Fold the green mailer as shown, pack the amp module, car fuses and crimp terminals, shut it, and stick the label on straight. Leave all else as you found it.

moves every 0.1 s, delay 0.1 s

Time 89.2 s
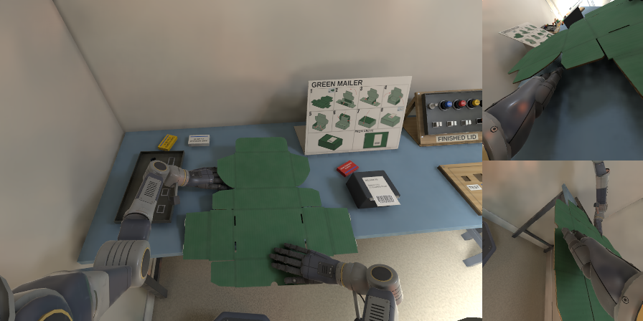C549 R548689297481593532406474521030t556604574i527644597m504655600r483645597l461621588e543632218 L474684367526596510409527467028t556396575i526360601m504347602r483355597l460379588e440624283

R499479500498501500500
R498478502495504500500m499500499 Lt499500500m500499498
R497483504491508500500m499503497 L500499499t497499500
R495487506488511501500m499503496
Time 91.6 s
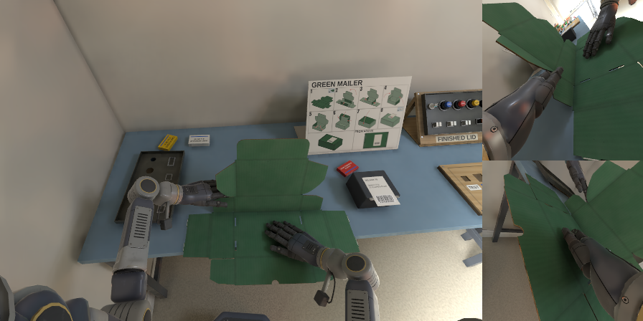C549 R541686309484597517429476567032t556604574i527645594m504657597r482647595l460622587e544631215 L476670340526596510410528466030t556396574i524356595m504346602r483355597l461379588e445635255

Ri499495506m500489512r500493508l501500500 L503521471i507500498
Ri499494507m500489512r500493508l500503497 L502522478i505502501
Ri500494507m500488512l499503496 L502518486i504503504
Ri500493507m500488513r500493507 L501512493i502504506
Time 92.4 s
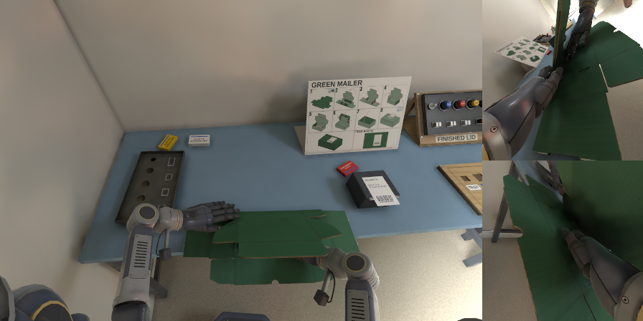C549 R541686309483597518429476566030t556604574i527644596m504655600r482645597l461619590e544631215 L477679327528596510410529467033t555396574i529351587m504346602r483355597l461379588e450636242

Rm500486514l499504495 Li500507510
L500504500i500507510
Ri500494507 Li500508510
Rm500486514 Li500507510
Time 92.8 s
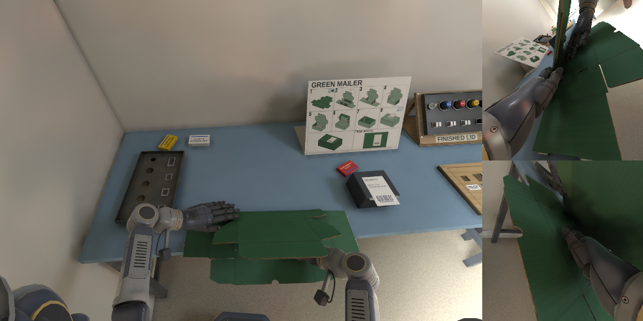C549 R541686309483597518429476566030t556604574i526643597m504655601r482644598l461621588e544631215 L477679327528595510410530467032t555396574i528351589m504346602r483355597l461379588e450636242

Ri500495506m500485514 Li500508511
Ri500494506 L500496507i500509511
L499483519i500510512
Rm500485515r501494506 L497477530i500510511
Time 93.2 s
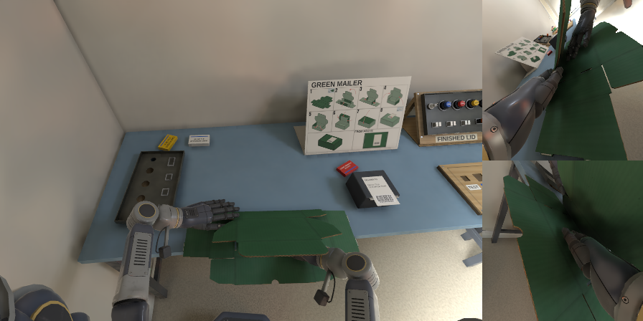C549 R540686309483597518429476566030t556604574i527643597m504654601r482644598l461621588e544631216 L477677329527596510410529467030t555396574i527357597m504346602r483355597l461379588e449636243

Ri500495505 L494479537
Ri500494505m500484515 L487486535i499506506
L478493528i500498498
L469498519i500494493e485494521
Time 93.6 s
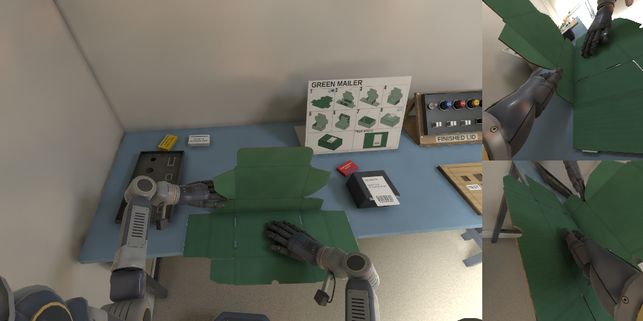C549 R540686309483597518429475566030t556604574i527643597m505654601r483644598l461621588e544631215 L472669343526596509410528468026t555396574i527365606m504346602r483355597l461379588e444635257

Ri499493507r500494506 L462499511i500492491
Rm500484515 L458499504
R502512495 L457499500
R502504494 L467491497499500502500i500499499
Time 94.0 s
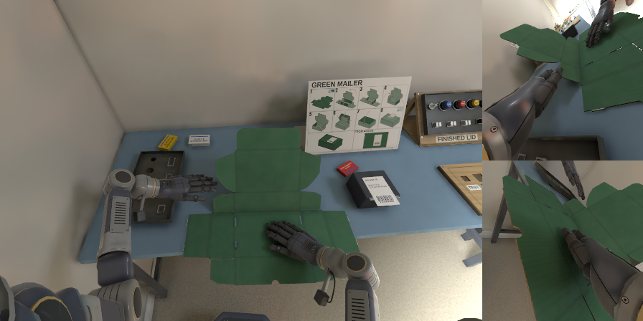C549 R541686309483597518429475566029t556604574i527642597m504654601r482644598l461621588e544631215 L455669348526596510410528468029t555396574i527357597m504346602r483355597l461379588e438632265

R502489493r500495506 L486476494498501505500l500501500
R504477488494497496500m500485514r500497504e497499499 L499464492497502508500
R508472481496492497500i500502499m500488510r500502498 L503461491497502509500
R508477481498492498500i501506494m500498501r500505495 L503461491497502508500l499496495
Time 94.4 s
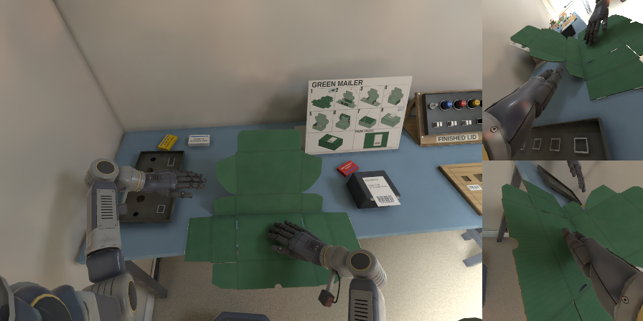C549 R541678305485598513427480565019t556604574i526636604m504640615r482639603l461621588e543631213 L448658344518598506407519468030t555396574i527357597m504346602r483355597l461381590e435631266

R504489490i501506494m500509492r500505495 L502461491497503508500
Rm500511490 L501471493498502506500l499496495
Ri500502498m500511490r500501499 L501487497
R500500499m500507493r500502498
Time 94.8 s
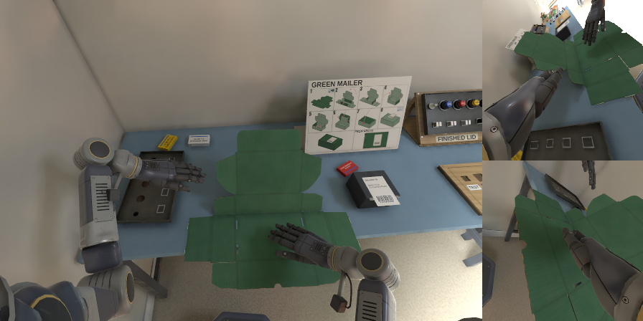C549 R543674302486598511423482561026t556604574i527643597m504647608r482645598l461621588e542631213 L448644342508600503405509471030t555396574i527357597m504346602r483355597l461380588e433629270

Rm500505495
Rl500499500
hold
L500500499
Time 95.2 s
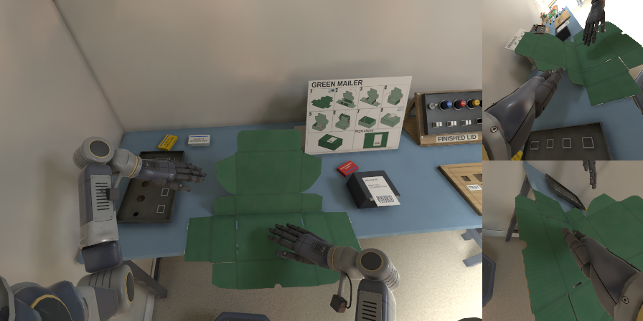C549 R543674301486598511423482561029t556604574i527643597m504653602r482646597l461620589e542631213 L449644342509600503405509471030t555396574i527357597m504346602r483355597l461380588e433629270

Rl499504495 Lt510507504i499505505m500503502r500501501
Lt523532520i497516515m500513511r501506506
Lt515562538i496525521m500527518r502516514l503503503
Lt481585545i496531521m500534518r504527519l506507507
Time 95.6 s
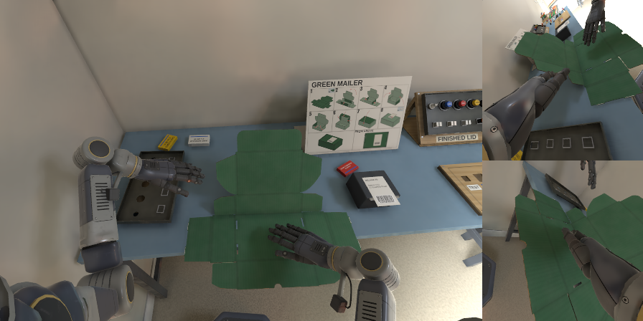C549 R543674301486598511423482561029t556604574i527643597m504654602r482646597l461620589e542631213 L448644342509600503405509471038t573413585i525367607m504355609r483359601l461380589e433629270

Lt446583532i497523514m499527512r504529517l510514512
Lt450556513i498513506m500518506l507510508
Lt466529500m500511502r501511504l504507505
Lt486513497
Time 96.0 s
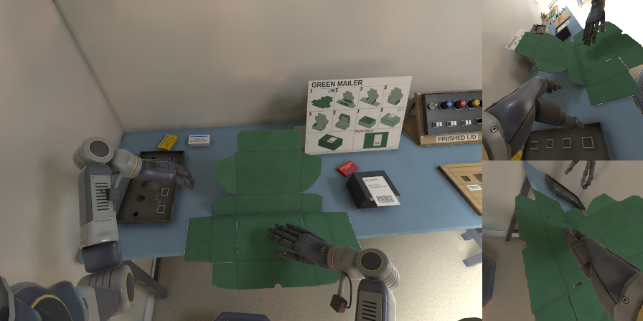C549 R543674301486598511423482561029t556604574i527643597m504654602r482646597l461620588e542631213 L448644342509600503405509471096t527504626i521395625m504389625r487390621l471394601e433629270

Lt492506498l501501501
B495495502
B487487505
Lt499500500 B478477507
